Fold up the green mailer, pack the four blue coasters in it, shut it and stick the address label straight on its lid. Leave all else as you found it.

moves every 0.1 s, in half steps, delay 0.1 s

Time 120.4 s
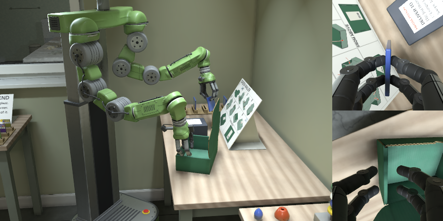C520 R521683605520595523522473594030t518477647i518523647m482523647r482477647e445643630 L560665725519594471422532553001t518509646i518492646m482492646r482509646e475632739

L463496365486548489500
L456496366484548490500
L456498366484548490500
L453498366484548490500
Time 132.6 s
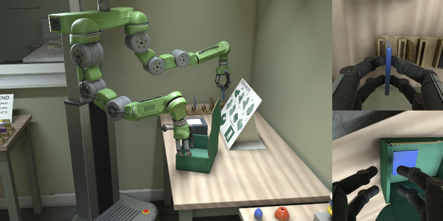C520 R521683605520595523522473594030t518477647i518523647m482523647r482477647e445643630 L586669800502600499400502494001t518509646i518492646m482491646r482508646e515615766

L422490388487538493500
L443502379485542491500
L463502375482542491500
L477502370482542491500
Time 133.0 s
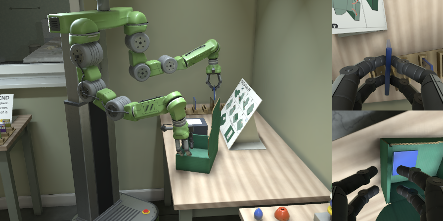C520 R521683605520595523522473594030t518477647i518523647m482523647r482477647e445642630 L571665778507599491402509518001t518509646i518492646m482491646r482508646e497621755

L482500363484542490500
L482500357484542490500
L482498357484542490500
L478498358484542490500
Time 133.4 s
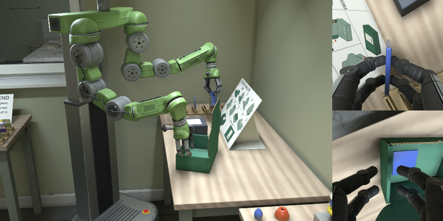C520 R521683605520595523522473594030t518477647i518523647m482523647r482477647e445642630 L567665748510597477414520547001t518509646i518492646m482491646r482508646e487625744

L476498360483542488500
L469500360483542488500
L463498365484544490500
L455498364484544490500
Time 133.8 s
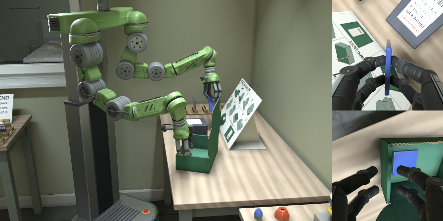C520 R521683605520595523522473594030t518477647i518523647m482523647r482477647e445642630 L562665719509593465433532567001t518509646i518492646m482491646r482508646e481628738

L450498368484542490500
L447498368483542488500
L447498368483542488500
L447502368483542488500
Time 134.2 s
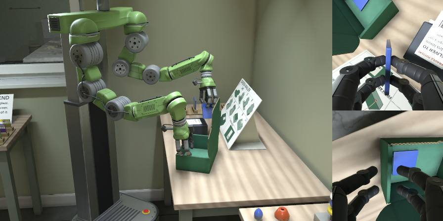C520 R521683605520595523522473594030t518477647i518523647m482523647r482477647e445642630 L553665696505589455454542578001t518509646i518492646m482491646r482508646e477631735

L450506368484542490500
L455516372484542490500
L461528372484542490500
L467542377483542488500
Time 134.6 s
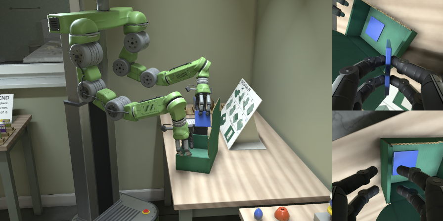C520 R521683605520595523522473594030t518477647i518523647m482523647r482477647e445642630 L542667666496584446485553583001t518509646i518492646m482491646r482508646e477635729

L472550379483540488500
L472560383484540490500
L476564388481538489500t500477487m500531481r500469481
L482572414473526496500
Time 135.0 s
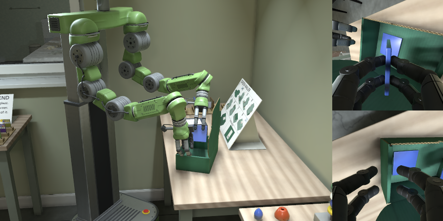C520 R521683605520595523522473594030t518477647i518523647m482523647r482477647e445642630 L537678641485579440512562578001t518509646i518492646m482491646r482508646e483640721

L487576443466512502500
L490570472471502505500
L493554485481500502500
L495530494
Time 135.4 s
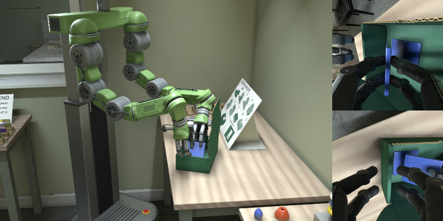C520 R521683605520595523522473594030t518477647i518523647m482523647r482477647e444642630 L534692630478566428518575564001t518509646i518492646m482491646r482508646e485647720

hold
hold
hold
hold
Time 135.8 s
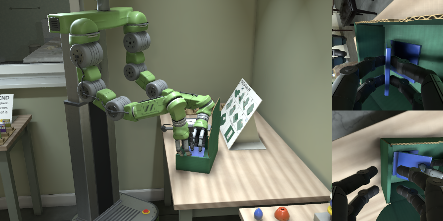C520 R521683605520595523522473594030t518477647i518523647m482523647r482477647e445642630 L534695629478565427518576562001t518509646i518492646m482491646r482508646e484647720

L500498503
L500498503498500501500
hold
L500496503
hold
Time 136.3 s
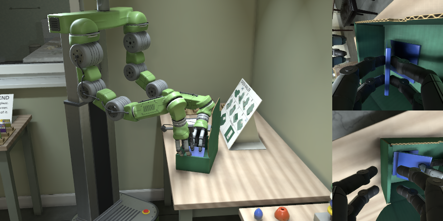C520 R521683605520595523522473594030t518477647i518523647m482523647r482477647e445642630 L534695629478564427518576562001t518509646i518492646m482491646r482508646e485647720

hold
L498504504503500497500t500482490i500526485m500524486r500476487e502488499
L499508506507500497500t500494497i500509496m500509496r500491496e502488496
L499512508513500497500t500501500i500499500m500499500r500501500
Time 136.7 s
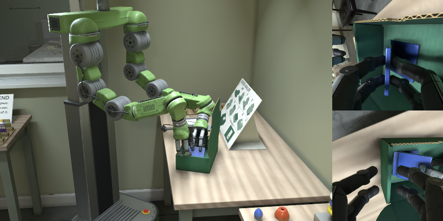C520 R521683605520595523522473594030t518477647i518523647m482523647r482477647e444641630 L534696630479566428519575564002t518509646i518491646m482491646r482509646e485646720

L499514511517500496500t500501500i500499500m500499500r500501500
L501512507522500492500t500501500i500499500m500498500r500501500
L501516504527500491500t500501500i500498500m500498500r500501500
L497516500529500492500t500505499i500493500m500494500r500505499
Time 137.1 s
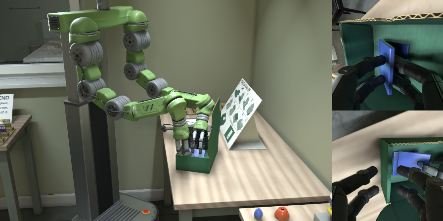C520 R521683605520595523522473594030t518477647i518523647m482523647r482477647e444642630 L535700632482577439521564574007t518513647i518489646m482489646r482512647e485645717

L497516497531500490500t500512499i500485500m500487500r500512499
L495512494534500491500t500519499i500480500m500482500r500519499
L497506493535500489500t500522499i500483500m500484501r500519500
L497502497535500489500t500518499i500490500r500511501
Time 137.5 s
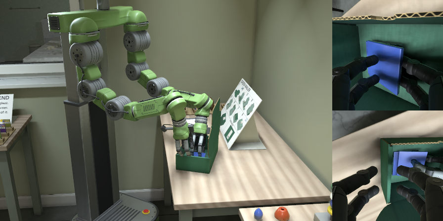C520 R521683605520595523522473594030t518477647i518523647m482523647r482477647e444642630 L534703631486588455524547585038t518528646i518474646m482476646r482526646e486642713

L498500501537500488500t500508500r500505501
L499500506532500489500t500496501
L499500506528500490500t500492501r500499500
L499502506521500494500t500493501r500498500
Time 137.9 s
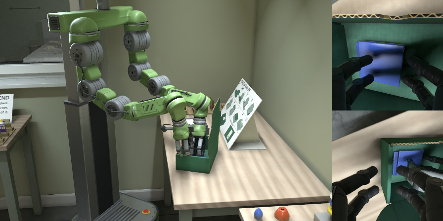C520 R521683605520595523522473594030t518477647i518523647m482523647r482477647e444642630 L535704632493597478527523593053t518537646i518468646m482469647r482534647e488637705

L501498507515500496500
L500480510509500498500
L500462510
L499468508
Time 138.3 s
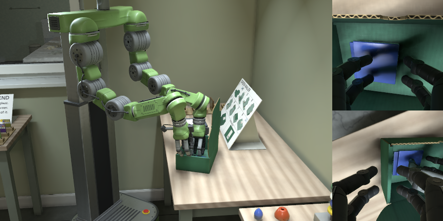C520 R521683605520595523522473594030t518477647i518523647m482523647r482477647e444642630 L535700633496599487528514595048t518532647i518468646m482469647r482532647e488634701

L499486506
hold
hold
hold
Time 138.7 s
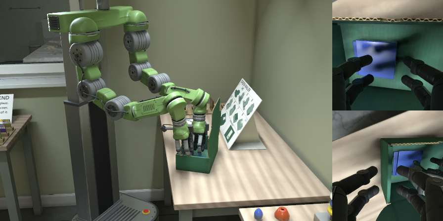C520 R521683605520595523522473594030t518477647i518523647m482523647r482477647e444642630 L535699634496599487528514595048t518532647i518468646m482469647r482532647e488633702

hold
L497456525497500493500t500494500i500505500m500506500r500494500
L497416554495500484500t500489500i500511500m500512500r500488500
L506398580493500485500t500488500i500512500m500512500r500488500
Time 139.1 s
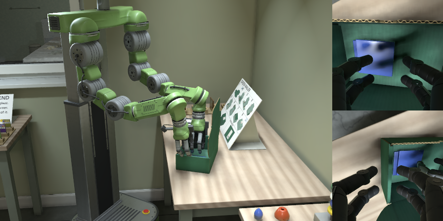C520 R521683604520595523522473594030t518477647i518523647m482523647r482477647e444642630 L535694636499599486528514595043t518529647i518470646m482471647r482530647e487634703

L513408595495498494500t500495500i500510500m500506500r500494500
L523426608496494501500t500495500i500505500m500504500r500495500
L530448617498486504500t500497499i500502499m500504499r500496499e487490554
Re502498499 L535472623501472504500t500491497i500509497m500513496r500488496e492508548
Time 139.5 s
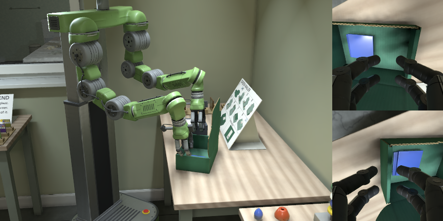C520 R521683605520595523522473594030t518477647i518523647m482523647r482477647e444642630 L539676659504598481524517595022t518519647i518481646m482481647r482519647e480631720

Re502496499 L539488628504460505500t500498499i500503499m500504499r500496499e494518541
Re500496500 L539498631505454506500t500495498i500509497m500508497r500492497e497516538
L540500632505454506500t500504502i500497502m500494502r500505502e498504535
L541502634505454506500e499498534
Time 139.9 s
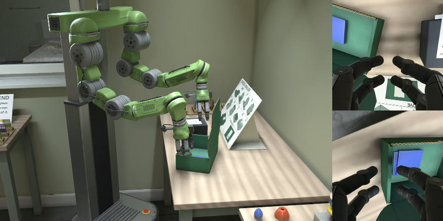C520 R521683605520595523522473594030t518477647i518523647m482523647r482477647e444641630 L548674684505599484495516599011t518514645i518487644m482488644r482512644e478634728

L541504634505454506500e505498529
L540504632505452506500e511500527
Re502498499 L539504633505452506500e519508523
L534502634505454503500i500499500
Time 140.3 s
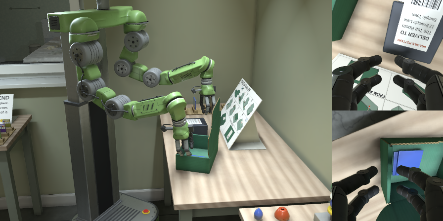C520 R521683605520595523522473594030t518477647i518523647m482523647r482477647e444641630 L555675708505599488466514593019t518518647i518483646m482482646r482518646e479634733

L529502634505454503500
L518502630505454503500
L509502626505454503500
L500502624507454505500
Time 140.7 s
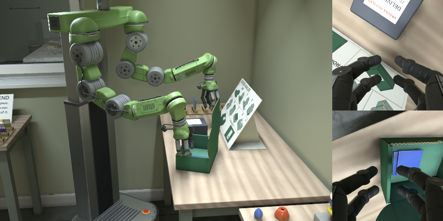C520 R521683605520595523522473594030t518477647i518523647m482523647r482477647e444640630 L561676737505600492435509576020t518518647i518482646m482482647r482518646e483633739

L494502623505454506500
L491502623504454505500
L491502623505456503500
L490502621505456503500
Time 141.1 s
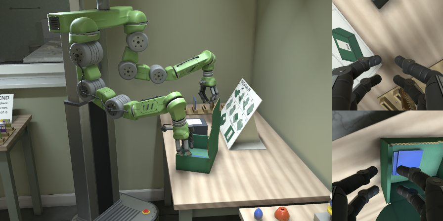C520 R521683605520595523522473594030t518477647i518523647m482523647r482477647e444640630 L560677759504600495416506554020t518518647i518482646m482482647r482518646e484632744

L490502624505454506500
L491502623505454506500
L491502616505458503500
L492500573504474502500
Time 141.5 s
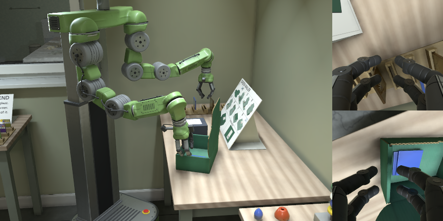C520 R521683605520595523522473594030t518477647i518523647m482523647r482477647e444640630 L558678787500600499403500523020t518518647i518482646m482482647r482518646e490629754

L495498529
hold
L497496497502500499500
B500499501
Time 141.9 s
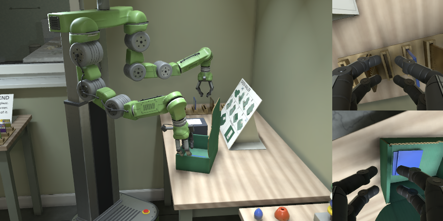C520 R521683605520595523522473594030t518477647i518523647m482523647r482477647e444640630 L558678791500600500402500518020t518518647i518482646m482482647r482518646e491629756

B498491511
B495477528
B492461546
B490450558
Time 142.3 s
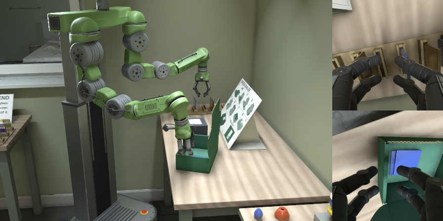C520 R523683607518595524515474595030t518477647i518523647m482523647r482477647e444641626 L547679796499600499401499511020t518518647i518482646m482482647r482518646e481629754

B490445562
B490449559
B492460547
B495476529
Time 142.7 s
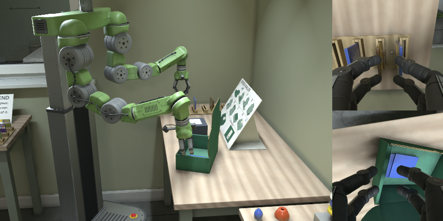C520 R522683607515595527499472596030t518477647i518523647m482523647r482477647e443640616 L516676797500600500400500495020t518518647i518482646m482482647r482518646e460629749

hold
hold
hold
hold
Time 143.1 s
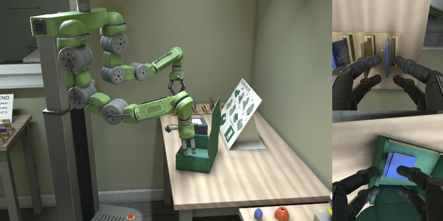C520 R525683610513595527498473596030t518477647i518523647m482523647r482477647e444640615 L514678799500600499400500493020t518518647i518482646m482482647r482518646e458629748

hold
hold
hold
hold
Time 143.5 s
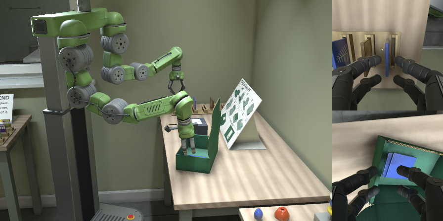C520 R524683609514595527498473596030t518477647i518523647m482523647r482477647e443640615 L513677798500600500400500493020t518518647i518482646m482482647r482518646e457629748

hold
hold
L498520504500498500500
L498540507
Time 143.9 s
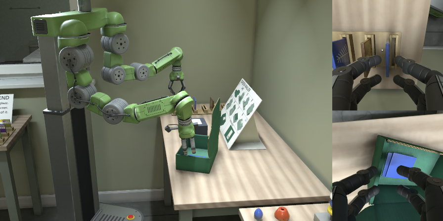C520 R524683609514595527498473596030t518477647i518523647m482523647r482477647e443640615 L514678799500600500400500493020t518518647i518482646m482482647r482518646e458629748

L498550507502496499500
L498546504
L498542501
L497534500500500500500t500497500i500503500m500503500r500498500
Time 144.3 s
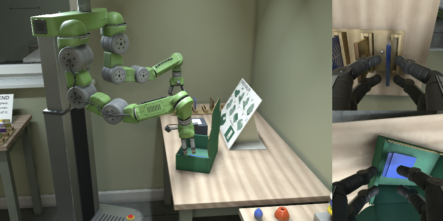C520 R524683609514595527498473596030t518477647i518523647m482523647r482477647e443640615 L514689800500600500400500491020t518518647i518482646m482482647r482518646e457634748

L499520498t500495500i500505500m500505500r500495500
Lt500495500
L499498498t500495500i500505500m500505500r500495500
Lt500495500i500505500m500505500r500495500
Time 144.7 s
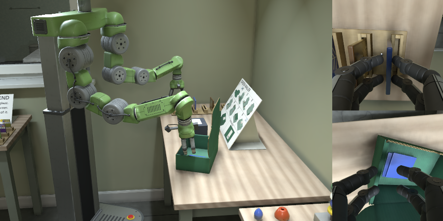C520 R524683609514595527498473596030t518477647i518523647m482523647r482477647e443640615 L514692800500600500400500491010t518513647i518487647m482487647r482513646e458635748

Lt500495500i500505500m500505500r500495500
Lt500495500i500505500m500505500r500495500
Lt500498499i500502499m500502499r500498499
Lt500490495i500515493m500515493r500486493
Lt500481489i500527484m500527484r500474484
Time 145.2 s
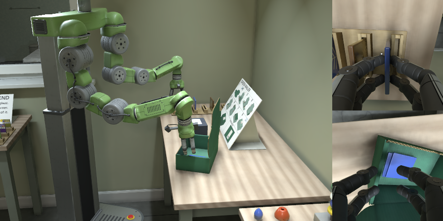C520 R524683609514595527498473596030t518477647i518523647m482523647r482477647e443640615 L514692800500600500400500491004t518510647i518489647m482490647r482511647e458635748

L497494500t500476485i500534478m500534478r500467478
L497480500t500477486r500468480
L497462500m500532480
L499452498t500478487
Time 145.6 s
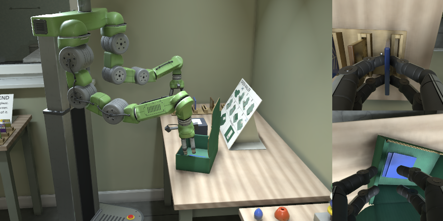C520 R524683609514595527498473596030t518477647i518523647m482523647r482477647e443640615 L514690800500600500400500491001t518508646i518491646m482491646r482509645e458634748

L500448490
L512442454
L523436414
L532438390497510497500e496482457
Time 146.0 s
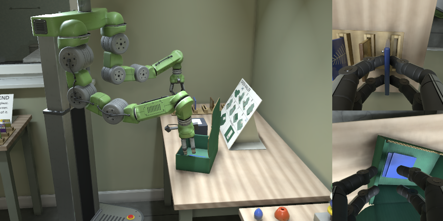C520 R524683609514595527498473596030t518477647i518523647m482523647r482477647e443640615 L515681797500600500400500491001t518508646i518491646m482491646r482509645e457630747

L535448381493520495500e497496461
Re502500499 L538464379488532492500e502506468
L543476378484540490500e502502470
L544480377483544488500
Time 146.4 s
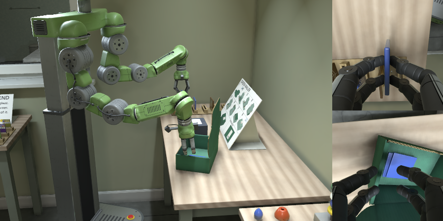C520 R524683609514595527498473596030t518477647i518523647m482523647r482477647e443641615 L522671774503600497400503503001t518508646i518491646m482491646r482509645e456629738

L544482377483546488500
L543482375481546487500
L540482372481546487500
L535484371481546487500
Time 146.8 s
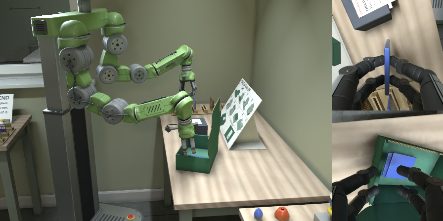C520 R524683609514595527498473596030t518477647i518523647m482523647r482477647e443640615 L533667746509598482408515536001t518508646i518491646m482491646r482509645e458628732

L528488372484546487500
L521492370483546485500
L517494368481544487500
L510494366481546487500
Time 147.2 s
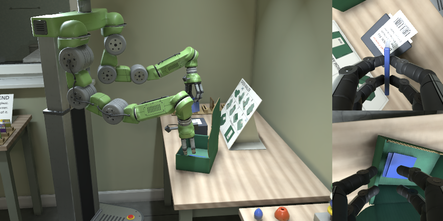C520 R524683609514595527498473596030t518477647i518523647m482523647r482477647e443640615 L538666723509595471423526558001t518508646i518491646m482491646r482509645e459628728

L507496366484546487500
L505496367483546485500
L505498367481544487500
L505502367481546487500
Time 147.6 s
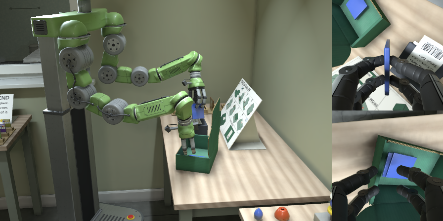C520 R524683609514595527498473596030t518477647i518523647m482523647r482477647e443640615 L540665693505590456451540577001t518508646i518491646m482491646r482509645e463630721

L502506369483546488500
L499514372483546485500
L493524377483546485500
L487536379481546487500
